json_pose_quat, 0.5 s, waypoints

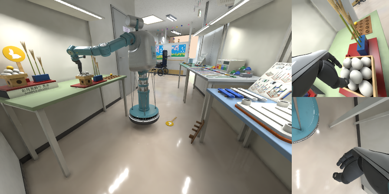R 153 -334 556, -39 -57 -72, 80 16 -57, 24, tips 15 27 124, 21 66 125, 4 66 126. L 480 531 892, 0 0 -100, -70 71 0, 25, tips 15 -20 124, 15 -75 126, 7 -45 63. Base. Camera -538 1340 1036, 33 -87 -37, -94 -35 -1
{"right": {"position": [0.153, -0.334, 0.556], "rotation": [0.000, -0.527, -0.763, 0.374], "gripper": 0.024, "thumb": [0.015, 0.027, 0.124], "index": [0.021, 0.066, 0.125], "middle": [0.004, 0.066, 0.126]}, "left": {"position": [0.480, 0.531, 0.892], "rotation": [0.001, -0.379, 0.926, 0.000], "gripper": 0.025, "thumb": [0.015, -0.020, 0.124], "index": [0.015, -0.075, 0.126], "middle": [0.007, -0.045, 0.063]}, "base": [0.000, 0.000, 0.000]}

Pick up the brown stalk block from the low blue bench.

{"left": {"position": [0.523, 0.446, 1.015], "rotation": [0.000, -0.349, 0.937, -0.001], "index": [0.015, -0.074, 0.126], "middle": [0.007, -0.043, 0.074]}}
